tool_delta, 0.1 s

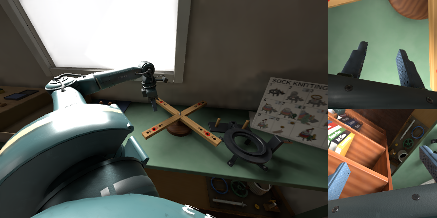R 449 73 -65, 0 100 0, -61 0 79, 110. L -53 348 504, 12 99 2, 22 0 -97, 47. Base. Head 52 36. Camera 479, 0 59 81, 100 0 0

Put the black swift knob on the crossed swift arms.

R500500500 L450462487499484529500 B500500500
